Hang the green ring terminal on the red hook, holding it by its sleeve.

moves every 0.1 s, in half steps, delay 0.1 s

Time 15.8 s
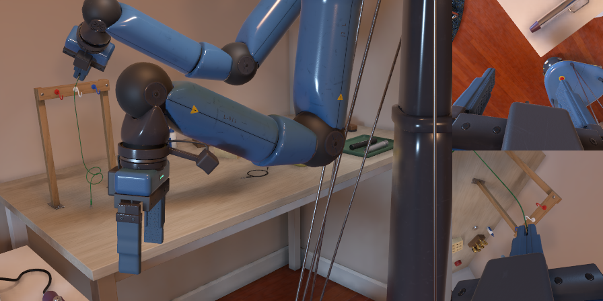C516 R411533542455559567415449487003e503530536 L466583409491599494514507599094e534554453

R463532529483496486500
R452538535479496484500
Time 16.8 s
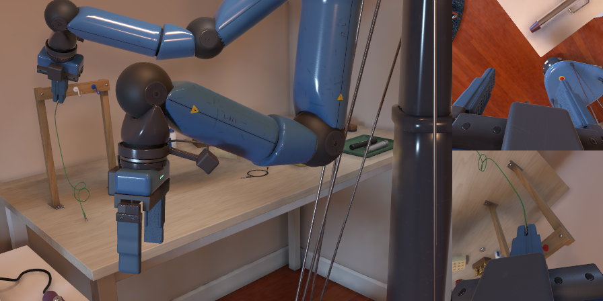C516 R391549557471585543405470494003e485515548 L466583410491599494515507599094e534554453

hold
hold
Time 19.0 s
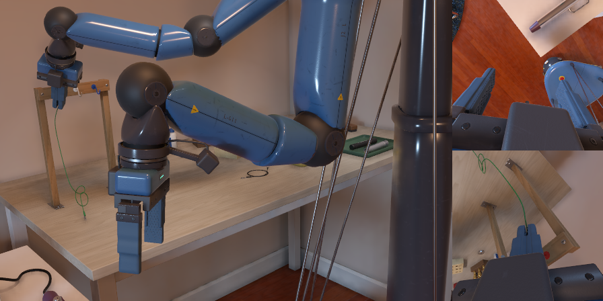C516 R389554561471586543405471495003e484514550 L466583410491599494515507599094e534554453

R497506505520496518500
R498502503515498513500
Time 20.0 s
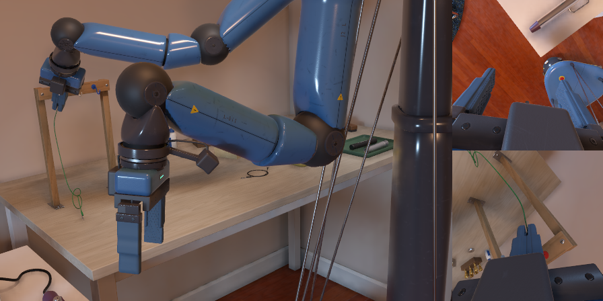C516 R388555562462578550408463489003e488519549 L466583410491599494515507599094e534554453

hold
hold
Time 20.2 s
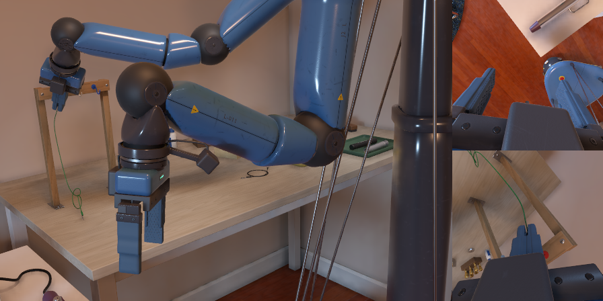C516 R388555562462578550408463489003e488519549 L466583410491599494514507599094e534554453

hold
hold
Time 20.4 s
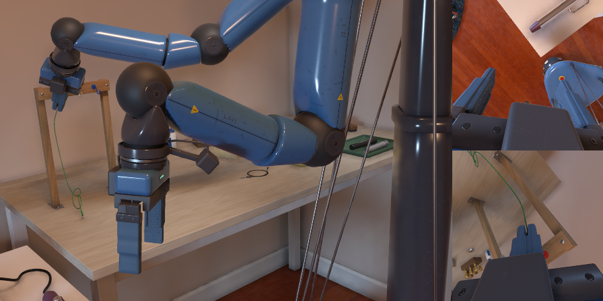C516 R388555562462578550408463489003e488519549 L466583410491599494515507599094e534554453

hold
R500500500500498500519
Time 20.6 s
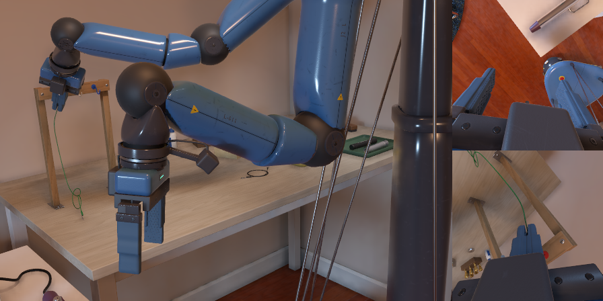C516 R388555562462578550408463489003e488519549 L466583410491599494514507599094e534554453

hold
hold
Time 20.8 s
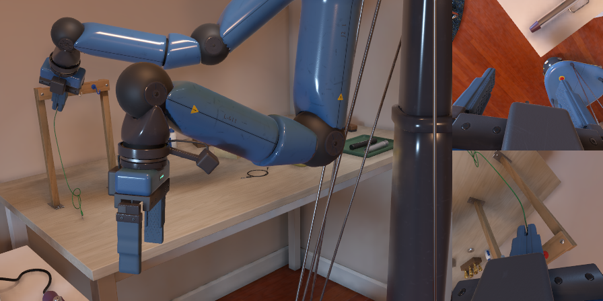C516 R388555562462578550408463488003e488519549 L466583410491599494514507599094e534554453

R500498500
hold
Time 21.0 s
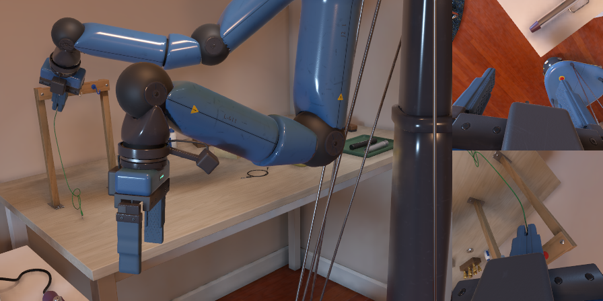C516 R388555562462578550408463488009e488519549 L466583410491599494515507599094e534554453

hold
R504496498
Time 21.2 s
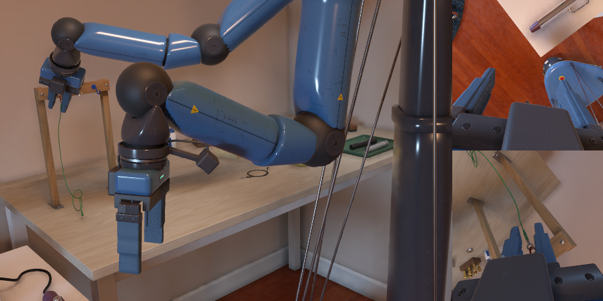C516 R388555562462578550408463488022e488519549 L466583410491599494514507599094e534554453

R509490492
R515480481501500503540
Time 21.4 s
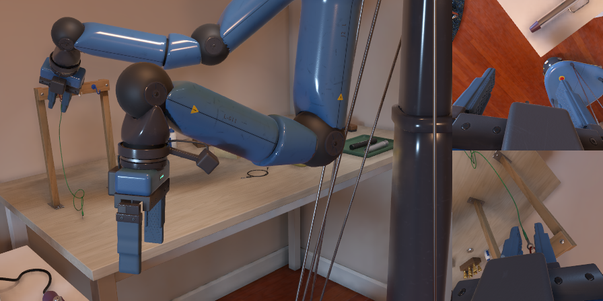C516 R389555561462578550408463488022e488519549 L466583410491599494515507599094e534554453

R524468470506500506540
R533458463511502509540
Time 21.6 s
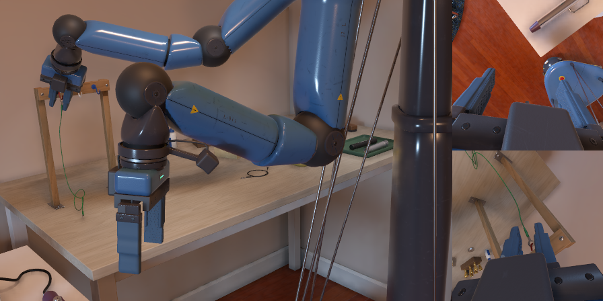C516 R390552560461577550408462488022e490521548 L466583410491599494515507599094e534554453

R536452461515502511540
R533452463514500512540
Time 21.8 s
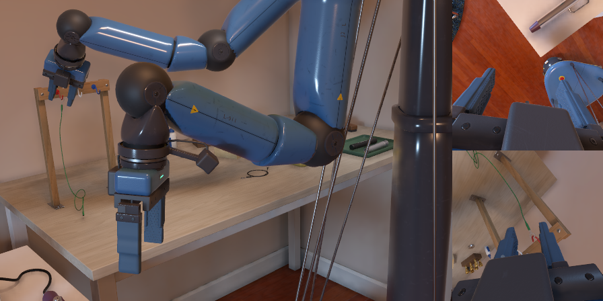C516 R394548556459574553410459487042e492523546 L466583410491599494515507599094e534554453

R526462471511500509538
R517478482509500505500
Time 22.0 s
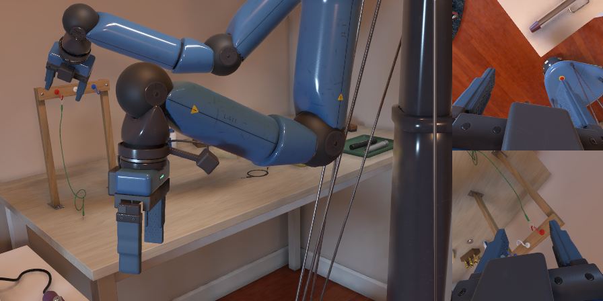C516 R397542551455569557412456485071e496526543 L466583409491599494514507599094e534554453

R507490492
hold
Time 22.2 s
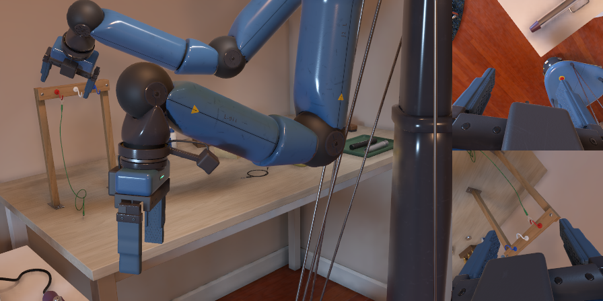C516 R399540549454566559413454483094e497527541 L466583409491599494514507599094e534554453

hold
hold
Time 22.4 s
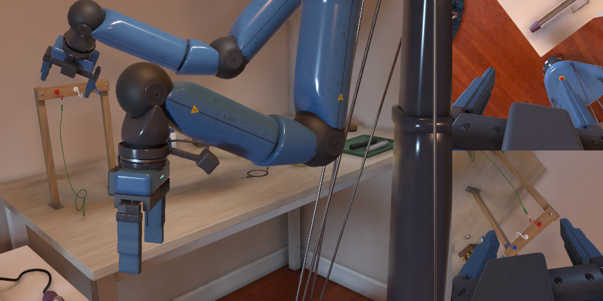C516 R400539549454566560413454483094e497527541 L466583410491599494515507599094e534554453

hold
hold
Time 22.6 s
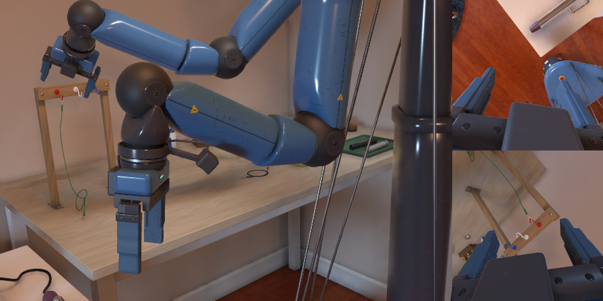C516 R399540549454566560413454483094e497527541 L466583410491599494515507599094e534554453

hold
hold
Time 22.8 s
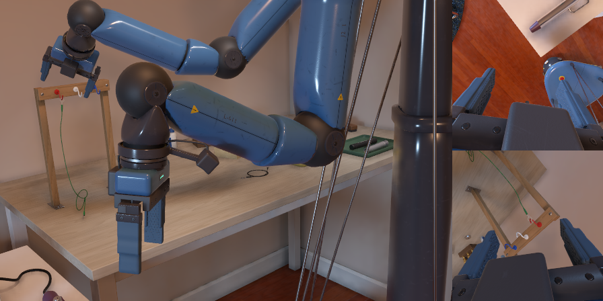C516 R400539549454566560413454483094e497527541 L466583410491599494514507599094e534554453

hold
hold
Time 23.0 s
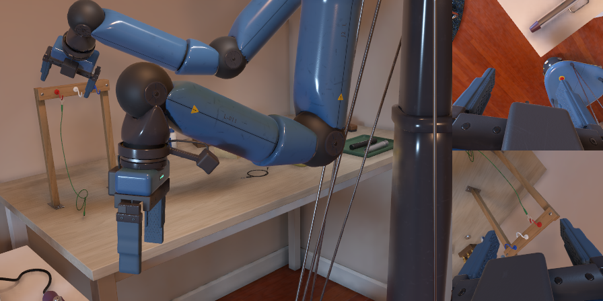C516 R400540549454566560413454483094e497527541 L466583410491599494514507599094e534554453

hold
hold
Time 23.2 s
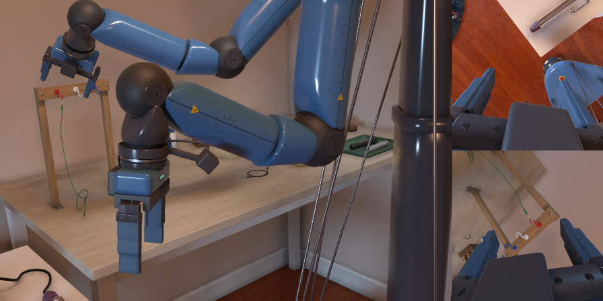C516 R399540549454566560413454483094e497527541 L466583410491599494515507599094e534554453

hold
hold
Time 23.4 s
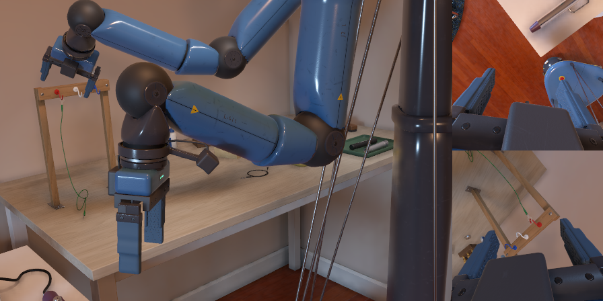C516 R400540549454566560413454483094e497527541 L466583410491599494514507599094e534554453

hold
hold
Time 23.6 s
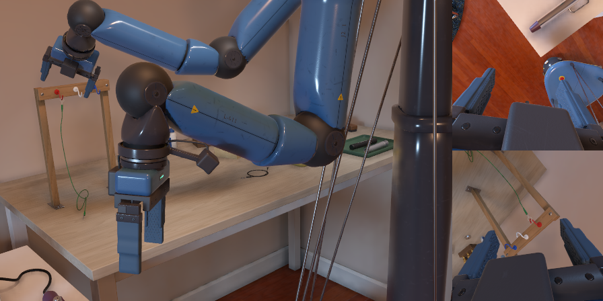C516 R400540549454566560413454483094e497527541 L466583410491599494515507599094e534554453

hold
hold
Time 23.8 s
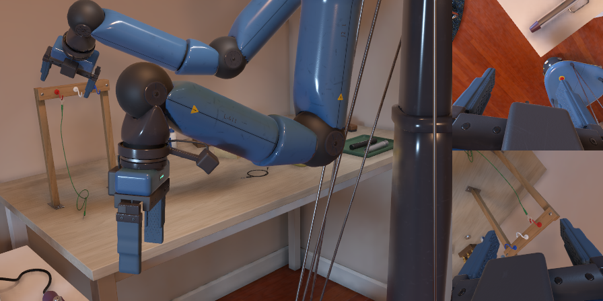C516 R399540549454566560413454483094e497527541 L466583410491599494514507599094e534554453

hold
hold
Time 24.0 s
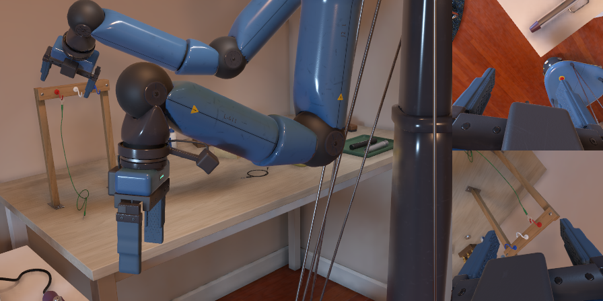C516 R400540549454566560413454483094e497527541 L466583410491599494514507599094e534554453

hold
hold
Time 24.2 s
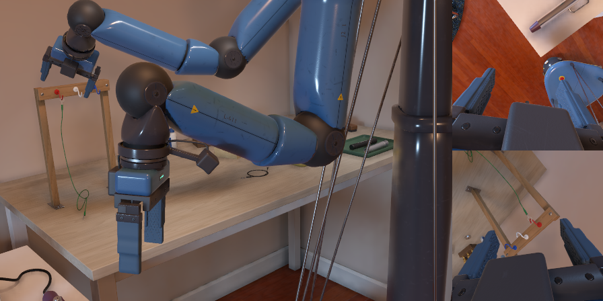C516 R400540549454566560413454483094e497527541 L466583410491599494515507599094e534554453

hold
hold
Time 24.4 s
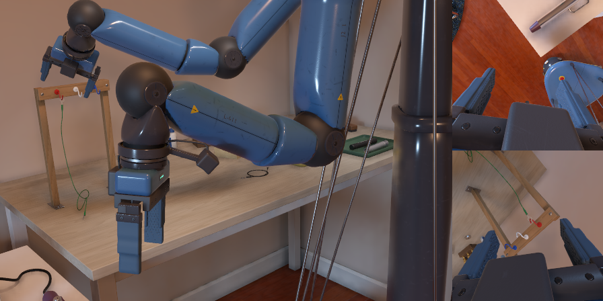C516 R400540549454566560413454483094e497527541 L466583410491599494514507599094e534554453

hold
hold
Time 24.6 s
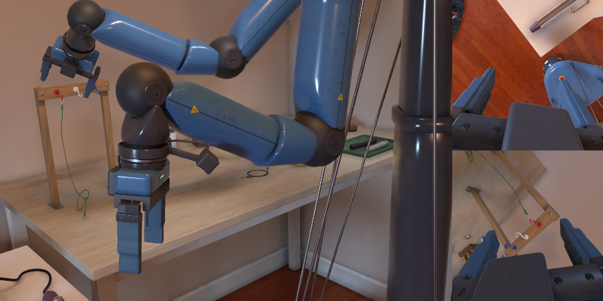C516 R400540549454566560413454483094e497527541 L466583410491599494515507599094e534554453

done
